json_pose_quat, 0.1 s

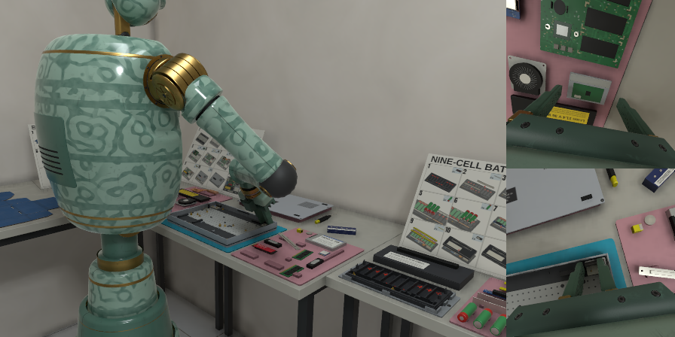R 432 -155 31, 46 -1 -89, -2 -100 0, 25. L 397 357 51, 0 0 -100, 0 100 0, 101. Base. Camera -538 -1045 506, 70 68 -22, 70 -71 1
{"right": {"position": [0.432, -0.155, 0.031], "rotation": [0.003, 0.971, -0.010, 0.237], "gripper": 0.025}, "left": {"position": [0.397, 0.357, 0.051], "rotation": [0.002, 0.001, 1.000, 0.001], "gripper": 0.101}, "base": [0.000, 0.000, 0.000]}

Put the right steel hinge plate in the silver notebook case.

{"right": {"position": [0.432, -0.156, 0.035], "rotation": [0.003, 0.972, -0.011, 0.236]}, "left": {"position": [0.397, 0.356, 0.052]}}
